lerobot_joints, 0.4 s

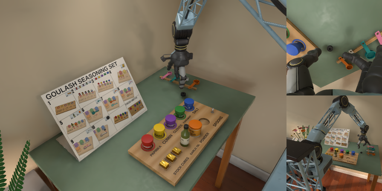R joints 9 52 -20 89 23 44 -1, 745 -282 96, -1 1 -100, 79 -61 -2, 64, tips 0 -53 176, 30 125 157, 0 34 162, -30 121 160. Torso joints 645. Camera 166 518 686, 60 -55 -58, -70 -72 -5
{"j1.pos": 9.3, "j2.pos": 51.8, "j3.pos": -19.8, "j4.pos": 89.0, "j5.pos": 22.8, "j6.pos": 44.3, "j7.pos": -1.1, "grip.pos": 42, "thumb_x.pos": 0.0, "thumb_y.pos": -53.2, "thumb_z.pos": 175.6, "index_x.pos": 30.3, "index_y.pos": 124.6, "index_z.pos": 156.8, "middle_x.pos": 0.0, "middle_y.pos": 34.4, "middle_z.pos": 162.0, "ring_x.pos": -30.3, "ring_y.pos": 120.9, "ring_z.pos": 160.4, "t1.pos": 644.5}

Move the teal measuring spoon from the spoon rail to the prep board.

{"j1.pos": 17.2, "j2.pos": 59.9, "j3.pos": -13.6, "j4.pos": 72.2, "j5.pos": 15.8, "j6.pos": 49.8, "j7.pos": -21.9, "grip.pos": 24, "thumb_x.pos": 0.0, "thumb_y.pos": -35.9, "thumb_z.pos": 158.1, "index_x.pos": 30.3, "index_y.pos": 125.1, "index_z.pos": 156.2, "middle_x.pos": 0.0, "middle_y.pos": 22.6, "middle_z.pos": 160.1, "ring_x.pos": -30.3, "ring_y.pos": 124.9, "ring_z.pos": 156.6, "t1.pos": 644.5}
